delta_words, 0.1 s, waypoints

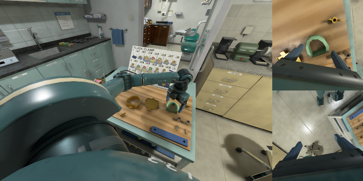R 428 190 -47, 0 100 0, -64 0 77, 110. L 236 460 400, 1 100 0, 48 -1 -88, 94. Base. Head 50 40. Camera 516, 0 65 76, 100 0 0

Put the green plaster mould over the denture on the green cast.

R right 0 L down 15 tipaway 0 open 3 B500500500 E497500
